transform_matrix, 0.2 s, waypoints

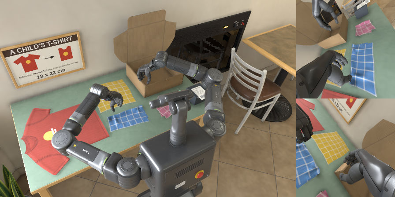R 597 -156 185, -4 -1 -100, 92 39 -4, 38, tips 15 20 124, 21 73 125, 4 74 125, -13 74 122, -28 76 109. L 532 64 113, -4 1 -100, -45 89 2, 38, tips 15 -20 124, 21 -73 126, 4 -73 126, -13 -74 122, -27 -76 109. Base. Camera -365 417 1157, 60 -38 -71, -50 -87 4
right matrix: -0.389 0.921 -0.039 0.597 0.921 0.389 -0.005 -0.156 0.011 -0.038 -0.999 0.185; gripper: 0.038; thumb: 0.015 0.020 0.124; index: 0.021 0.073 0.125; middle: 0.004 0.074 0.125; ring: -0.013 0.074 0.122; little: -0.028 0.076 0.109
left matrix: -0.892 -0.450 -0.035 0.532 -0.450 0.893 0.008 0.064 0.028 0.023 -0.999 0.113; gripper: 0.038; thumb: 0.015 -0.020 0.124; index: 0.021 -0.073 0.126; middle: 0.004 -0.073 0.126; ring: -0.013 -0.074 0.122; little: -0.027 -0.076 0.109
base: 0.000 0.000 0.000

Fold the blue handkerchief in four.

right matrix: -0.413 0.911 -0.015 0.599 0.911 0.413 0.003 -0.168 0.009 -0.013 -1.000 0.197; gripper: 0.039; index: 0.021 0.074 0.125
left matrix: -0.925 -0.379 -0.014 0.522 -0.379 0.925 -0.001 0.060 0.013 0.004 -1.000 0.116; gripper: 0.039; ring: -0.012 -0.075 0.122
